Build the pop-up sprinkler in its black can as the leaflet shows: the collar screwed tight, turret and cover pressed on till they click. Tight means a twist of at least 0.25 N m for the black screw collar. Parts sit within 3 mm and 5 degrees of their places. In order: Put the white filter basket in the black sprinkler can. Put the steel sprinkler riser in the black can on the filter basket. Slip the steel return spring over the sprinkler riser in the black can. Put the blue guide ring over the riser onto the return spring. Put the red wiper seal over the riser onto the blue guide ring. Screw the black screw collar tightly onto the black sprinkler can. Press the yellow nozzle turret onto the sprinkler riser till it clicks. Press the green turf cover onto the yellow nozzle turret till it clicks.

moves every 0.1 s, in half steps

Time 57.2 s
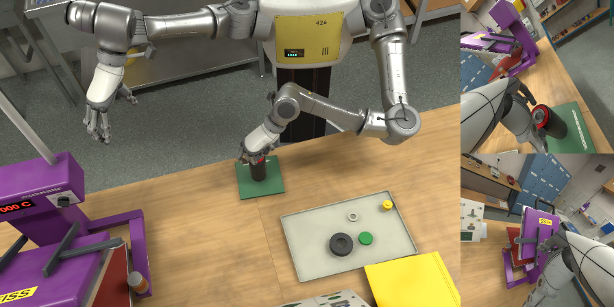C556 R407703412500600500447500415103t509490633i525612635m507613635r489613631e399706498 L483794439500600500588500547034t514484625i516415626m507453576r489456567e589773447

Lm500500504r500501504
hold
Lm500500501
L501494502
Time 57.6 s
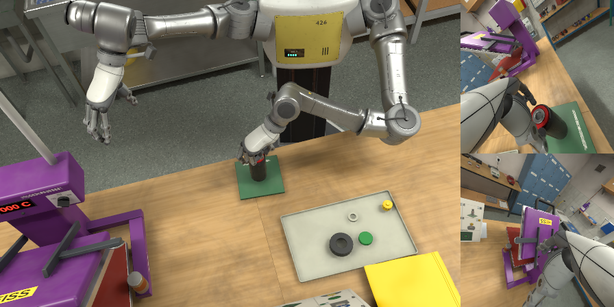C556 R407703412500600500447500415103t509490633i525612635m507613635r489613631e399706498 L483794439500600500588500547034t514484625i516415626m507453580r489457571e589773447

L501482502
L502468503
L504452502
L504444502
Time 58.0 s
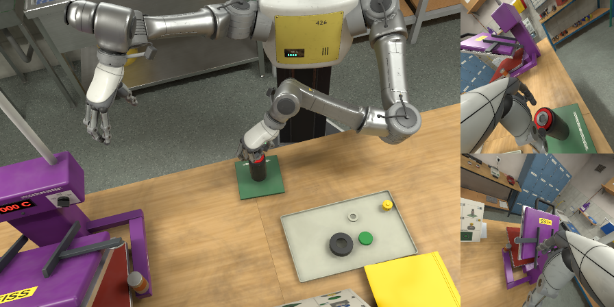C556 R407703412500600500447500415103t509490633i525612635m507613635r489613631e399706498 L483788439500600500588500547034t514484625i516415626m507453580r489457571e589769446

L502460503
hold
hold
hold
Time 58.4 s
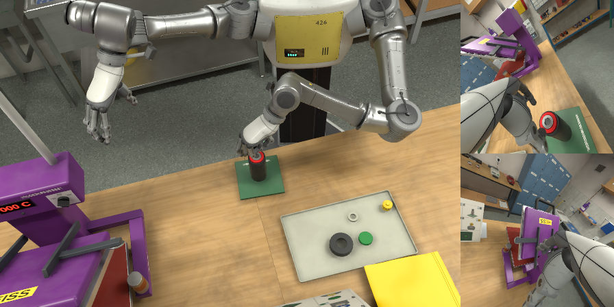C556 R407703412500600500447500415103t509490633i525612635m507613635r489613631e399706498 L483784439500600500588500547034t514484625i516415626m507453580r489457571e588766446

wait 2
Lt499503503i500496504m500500505
Lt498510507i503487508m499498522
Lt496519508i504479508m499476544
Lt496521505i506481504m500442547
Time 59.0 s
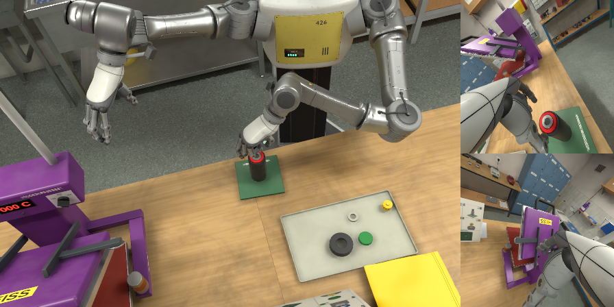C556 R407703412500600500447500415103t509490633i525612635m507613635r489613631e399706498 L483784439500600500588500547054t511494632i519400634m505449606r489457571e588766446

Li506491501m501440529
Li505495499m501463509
Lt500503499i503497500m501484500
hold
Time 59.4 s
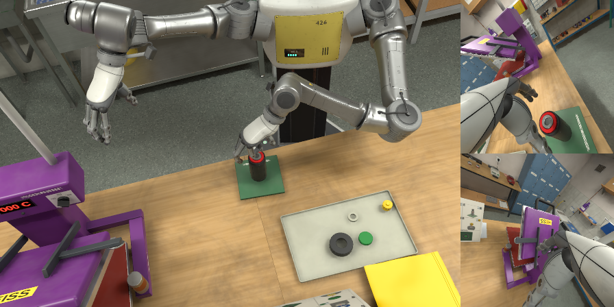C556 R407703412500600500447500415103t509490633i525612635m507613635r489613631e399706498 L483784439500600500588500547103t509509633i525388635m506391635r489457571e588766446

Lm500497500
L508498497t501496501i500505501m500503500
L529500475500496500500t501492501i500509501m500507500
L551504450500492500500i500511500m500510500
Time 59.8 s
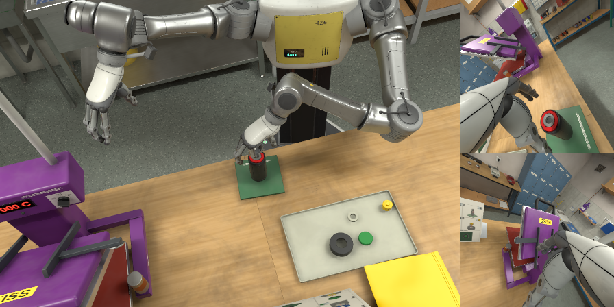C556 R407703412500600500447500415103t509490633i525612635m507613635r489613631e399706498 L484784438500600500588500547102t509508633i525391635m507389635r489457571e590766446

L569506431500490500500t501496500i500504500m500505500
L578508422498490501500t501496500i500503500m500505500
L581514420498488501500t501496500i500502500m500504500
L580518423500488500500t500497500i500502500m500502500
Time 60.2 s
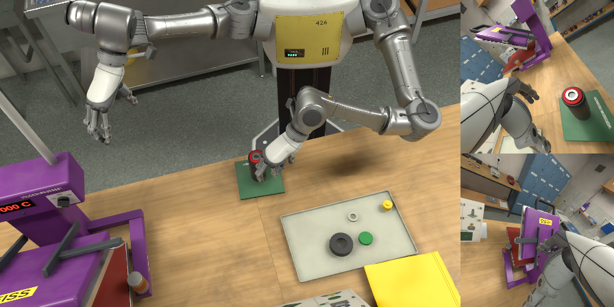C556 R407703412500600500447500415103t509490633i525612635m507613635r489613631e399706498 L500786421500600500584500554084t510499634i525399636m507399635r489457571e604768447

L579522424500488500500t500489501i500506501m500506500r500499498
L576528423500488500500t500498500i500501500m500501500r500499500
L576534423499488498500t500493500i500503500m500504500r500500499
L577538425499488498500t499505499i500497499m500498500r500500501
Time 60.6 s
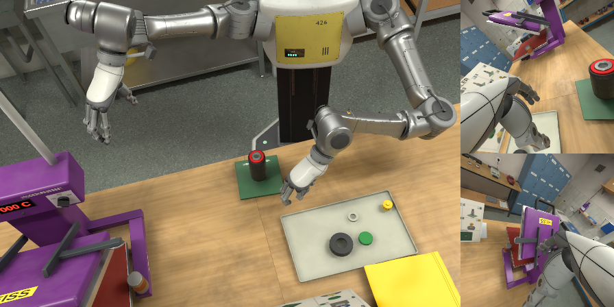C556 R407703412500600500447500415103t509490633i525612635m507613635r489613631e399706498 L516792404500600500579500561075t511494634i525403636m507402635r489456570e614771450

L575540426498488501500
L574542427498488501500r500500501
L574542427497488499500
L572544429499488498500
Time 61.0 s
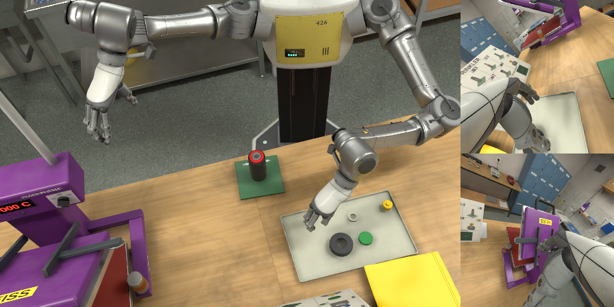C556 R407703412500600500447500415103t509490633i525612635m507613635r489613631e399706498 L531801388500600500574500568081t511498634i525400635m507401635r489456571e621774453

L568550434500488500500
L558552443498488501500
L538550467497490499500
L519540485497494499500
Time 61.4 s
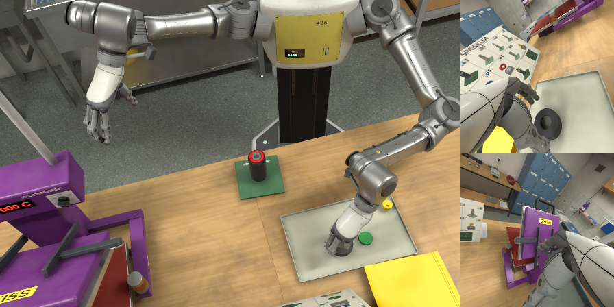C556 R407703412500600500447500415103t509490633i525612635m507613635r489613631e399706498 L543812376500600501568500573081t511498634i525400635m507401635r489456571e623777455

L506522498
hold
hold
hold
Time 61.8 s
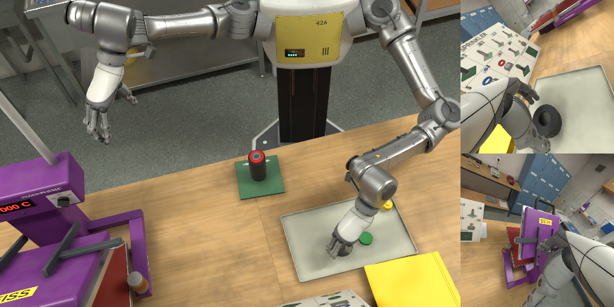C556 R407703412500600500447500415103t509490633i525612635m507613635r489613631e399706498 L544815375500600500567500574081t511498634i525400635m507401635r489456571e623779455

L499506503
L498514504e494502499
L499520503
L501522502
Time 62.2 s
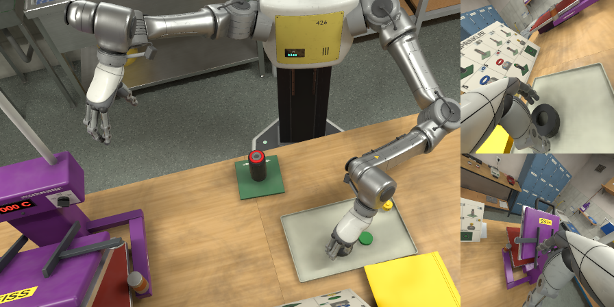C556 R407703412500600500447500415103t509490633i525612635m507613635r489613631e399706498 L543818375500600500567500574081t511498634i525400635m507401635r489456571e623780456

L502522503
L502516503
hold
hold
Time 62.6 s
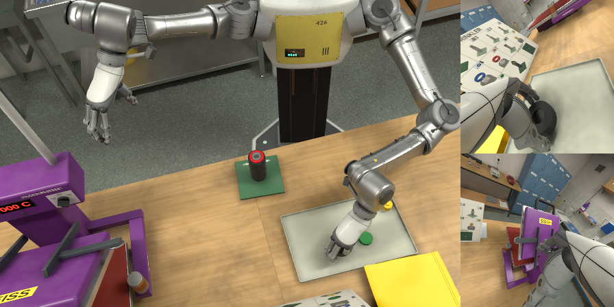C556 R407703412500600500447500415103t509490633i525612635m507613635r489613631e399706498 L543822375500600500567500574081t511498634i525400635m507401635r489456571e623782456

hold
Lt501496500i500505500m500504500
Lt501494500i500506500m500505500
Lt501494500i500506500m500505500
Lt501494500i500506500m500505500
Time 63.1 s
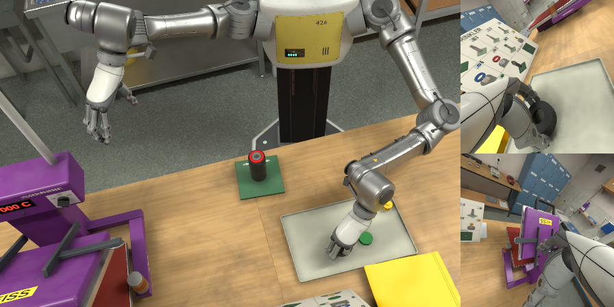C556 R407703412500600500447500415103t509490633i525612635m507613635r489613631e399706498 L543822375500600500567500574070t512492634i525407635m507406635r489456571e623782456

Lt501495500i500506500m500505500
Lt501495500i500506500m500505500
Lt500500501i500501500m500505500
Lm500505500
Lt501488499i500505500r500500499
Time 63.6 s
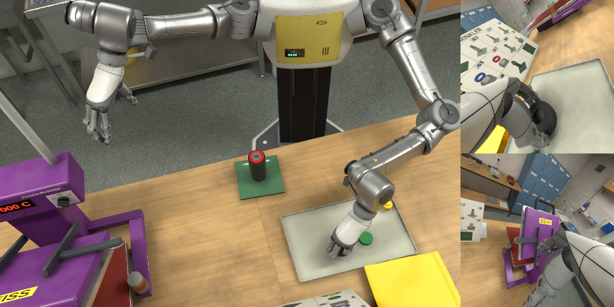C556 R407703412500600500447500415103t509490633i525612635m507613635r489613631e399706498 L543822375500600500567500574064t512491634i525411635m507412635r489456571e623782456

Lt502475497i499511499m500507498r500500497
Lt503467494i499515499m500512497
Lt502470495m500514497r500500497
Lt502470494i499517498m500516496r500500497
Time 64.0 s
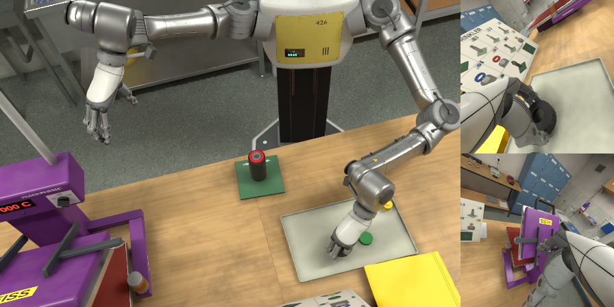C556 R407703412500600500447500415103t509490633i525612635m507613635r489613631e399706498 L543822375500600500567500574060t512487634i526411635m507411635r489456568e623782456

Lt502470495m500516497r500500497
L501492502t502470495r500499497
L501484502t502470494i498516498m499515497r500499497
L497468509500498500500t502469494r500499497
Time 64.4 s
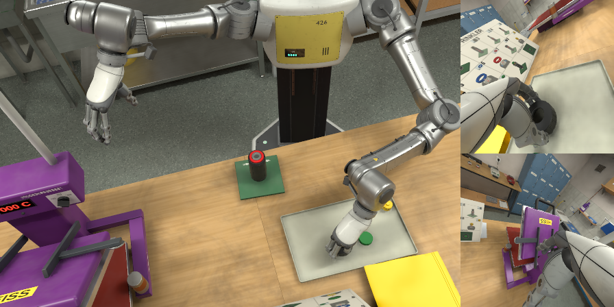C556 R407703412500600500447500415103t509490633i525612635m507613635r489613631e399706498 L543820375500600500567500574059t512487634i526412635m507412635r489455563e623781456

L486452522500494500500t502469494r500499497
L467442537500492500500t502469494
L450440554500492500500t502469494r500499498
L440442565500490500500t502469494r500499499
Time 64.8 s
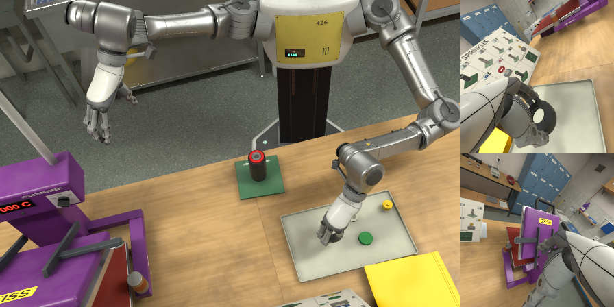C556 R407703412500600500447500415103t509490633i525612635m507613635r489613631e399706498 L535808384500600499563501578059t512487634i526412635m507411635r489454560e622778455

L438446569500490500500t502469494
L435450571502490499500t502469494
L433450573502490499500t502469494
L433450573500490500500t502470494
